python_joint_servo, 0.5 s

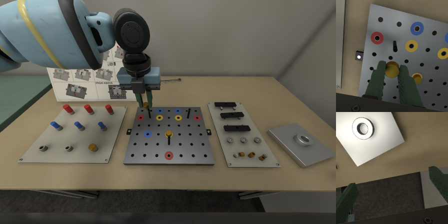R joints 69 116 -31 117 113 -89 12, 322 -522 135, -1 0 -100, 0 -100 0, 110. L joints 140 24 -96 97 108 -90 71, 497 77 114, -1 0 -100, 0 -100 0, 20. Torso joints 341. Base. Head 0 48. Camera 215 0 384, 67 0 -74, 0 -100 0
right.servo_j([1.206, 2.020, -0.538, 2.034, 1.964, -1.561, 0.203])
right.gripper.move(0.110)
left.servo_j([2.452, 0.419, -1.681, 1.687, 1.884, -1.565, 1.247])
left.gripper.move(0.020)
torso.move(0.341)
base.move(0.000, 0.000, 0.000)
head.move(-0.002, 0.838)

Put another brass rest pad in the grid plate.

right.servo_j([1.208, 2.021, -0.540, 2.033, 1.966, -1.561, 0.200])
left.servo_j([2.378, 0.290, -1.715, 1.573, 1.823, -1.499, 1.252])
left.gripper.move(0.011)
head.move(-0.005, 0.837)
